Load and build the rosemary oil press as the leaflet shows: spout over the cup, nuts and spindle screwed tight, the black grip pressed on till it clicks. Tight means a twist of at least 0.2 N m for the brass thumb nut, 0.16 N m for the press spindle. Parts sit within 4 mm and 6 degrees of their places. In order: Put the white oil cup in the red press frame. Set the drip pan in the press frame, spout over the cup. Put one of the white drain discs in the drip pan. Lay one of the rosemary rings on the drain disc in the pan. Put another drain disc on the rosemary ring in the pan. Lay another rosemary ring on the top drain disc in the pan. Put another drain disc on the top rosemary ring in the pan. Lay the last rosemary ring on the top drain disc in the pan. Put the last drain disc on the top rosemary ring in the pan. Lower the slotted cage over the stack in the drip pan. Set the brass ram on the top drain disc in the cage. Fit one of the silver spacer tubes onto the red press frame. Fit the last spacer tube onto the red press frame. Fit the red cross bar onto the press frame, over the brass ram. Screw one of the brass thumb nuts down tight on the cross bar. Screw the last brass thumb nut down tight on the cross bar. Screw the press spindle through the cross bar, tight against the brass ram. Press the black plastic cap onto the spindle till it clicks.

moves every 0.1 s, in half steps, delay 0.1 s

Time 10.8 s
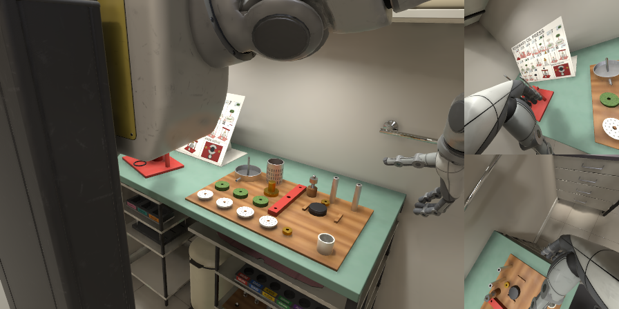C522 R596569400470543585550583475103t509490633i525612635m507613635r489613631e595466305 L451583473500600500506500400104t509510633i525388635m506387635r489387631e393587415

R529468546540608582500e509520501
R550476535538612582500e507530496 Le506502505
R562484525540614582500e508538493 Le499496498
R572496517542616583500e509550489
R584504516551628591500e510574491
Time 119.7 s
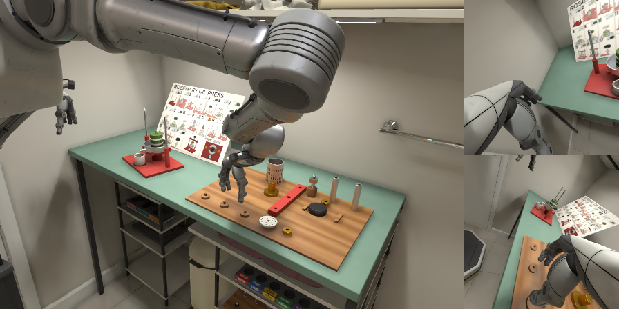C522 R506609442499600500451499587059t512513634i525589636m507589635r489543571e519508352 L358583508500600500516500401104t509510633i525388635m506387635r489387631e306587444

R583518449501520499500
R572514455499518499500
R560510463499514499500
R544508473499510499500
R531506479499508499500
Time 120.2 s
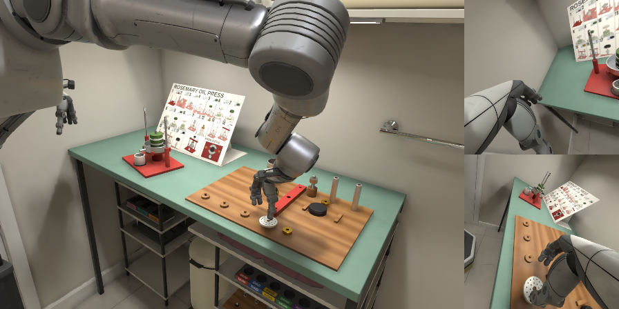C522 R527613430499600501466499594059t512513634i525589636m507589635r489543571e518503347 L358583508500600500516500401104t509510633i525388635m506387635r489387631e306587444

R517502488
hold
hold
hold
hold
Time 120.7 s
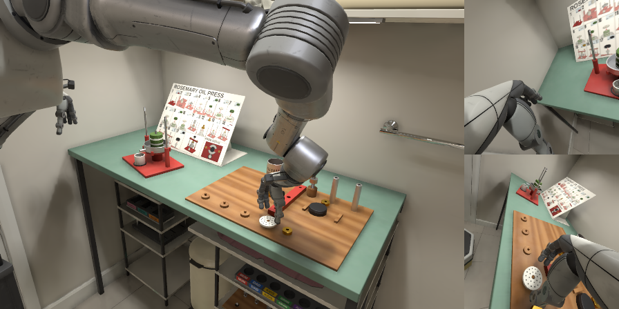C522 R529614429500600500468500595059t512513634i525589636m507589635r489543571e518503347 L358583508500600500516500401104t509510633i525388635m506387635r489387631e306587444

hold
hold
R494498500
hold
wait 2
R494516500
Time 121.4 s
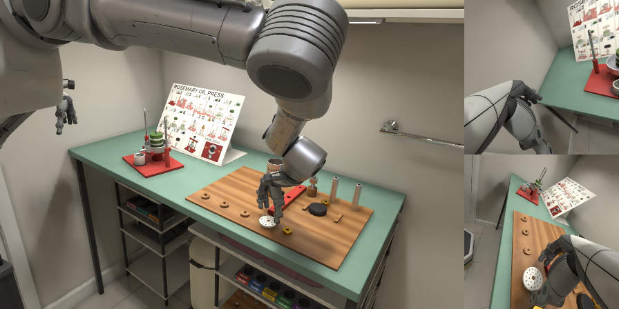C522 R529614429500600500468500595059t512513634i525589636m507589635r489543571e518503347 L358583508500600500516500401104t509510633i525388635m506387635r489387631e306587444

R493532502
R494532500499502499500
R497522500t500502500i500499500m500498500
R497510500t501505500i500495500m500495500
R496504499m500495500
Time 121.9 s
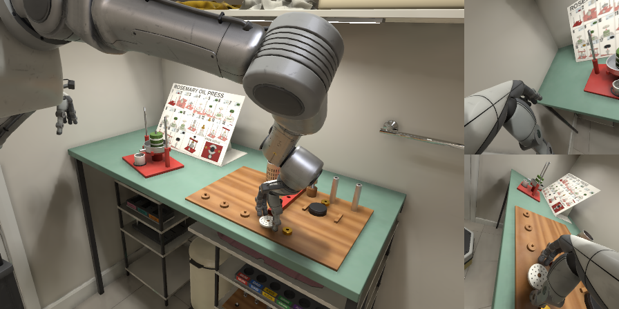C522 R529621430500600500469500595056t513515634i525588636m507587636r489543571e517510348 L358583508500600500516500401104t509510633i525388635m506387635r489387631e306587444

Rt501504500i500495500m500495500
Rt501504500i500495500m500495500
Ri500495500m500495500
Rt500499500i500494500m500495500
Ri500498500m500500499
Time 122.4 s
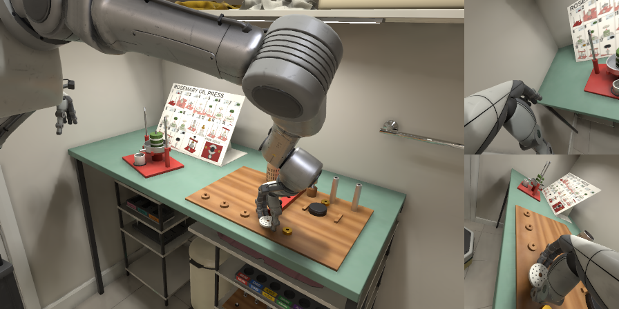C522 R528621429500600500469500595046t513517634i525580636m507581636r489543571e517510348 L358583508500600500516500401104t509510633i525388635m506387635r489387631e306587444

Rt501508499i500497499m500497499
R497494500t502518497i500495498m500494498r500500497
R496474502t502523496i499492498m500490497
R487452505500498500500t502521496i499491498r500500497
R467436518501492499500t502521496i499490498m499489497r500500497
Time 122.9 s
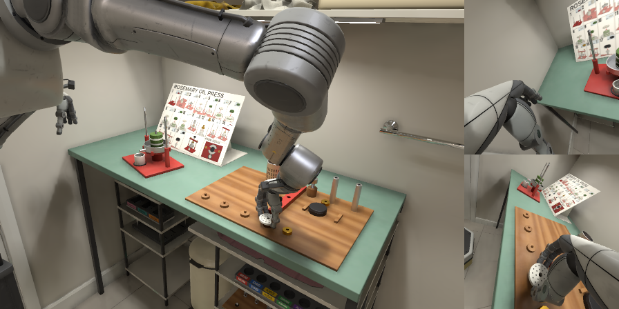C522 R528616430500600500468500595044t514520634i526579635m507580635r489543568e518505348 L358582508500600500516500401104t509510633i525388635m506387635r489387631e306587444

R443432531500486500500t501520496r500500497
R423442543500482500500t501520496r500500497
R411458548501480501500t501520496m500489497r500501497
R407470552501478501500t501520496r500501497
R405478551500478503500t501520496r500501497
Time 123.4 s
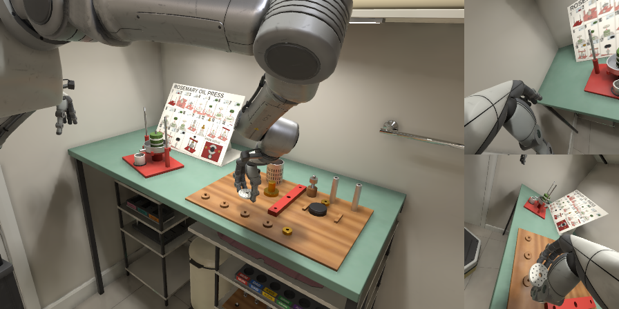C522 R509603441501600500453500588043t514520634i526579635m506580635r489544563e520500351 L358583508500600500516500401104t509510633i525388635m506387635r489387631e306587444

R405480554501478501500t501520496r500501498
R405482557501478501500t501520496r500501498
R405484557500478500500t501520496r500502499
R405484557500478500500t501520496
R407484558501478501500t501520496
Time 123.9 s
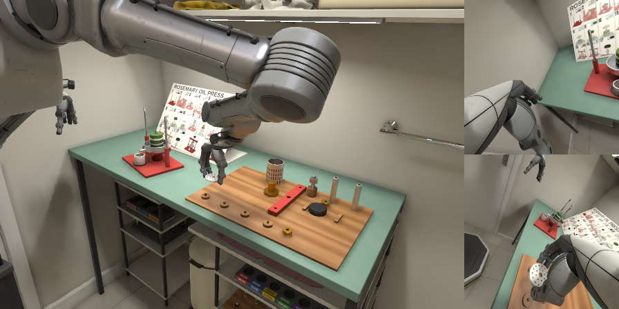C522 R487600454501600500438501578043t513519634i526579635m506580635r489546561e520513357 L358583508500600500516500401104t509510633i525388635m506387635r489387631e306587444

R407484558501478501500t501520496
R410484561500478500500t501520496
R410484561500478500500t501520496
R408484562501478501500t501520496
R410482563501478501500t501520496
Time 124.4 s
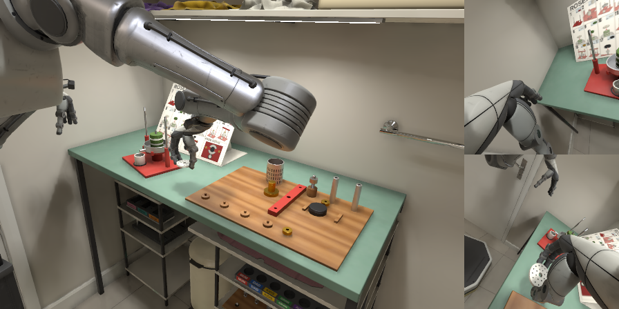C522 R461596472500600500422500563043t513519634i526579635m506580635r489546561e519535380 L358583508500600500516500401104t509510633i525388635m506387635r489387631e306587444

R414482565500478500500t501520496
R416484566500478500500t501520496
R417484567500478500500t501520496
R420482570501478501500t501520496
R423482576501480501500t501520496
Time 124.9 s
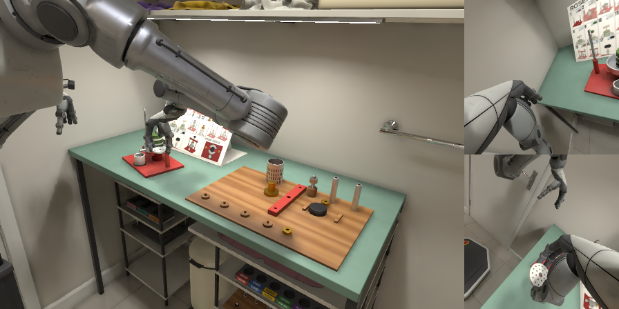C522 R441592489501600500412501547043t513519634i526579635m506580635r489546561e514543404 L358583508500600500516500401104t509510633i525388635m506387635r489387631e306587444

R426484579501478501500t501520496
R433484583500478500500t501520496
R440484587500478500500t501520496
R456484593503480500500t501520496
R473484596503480500500t501520496
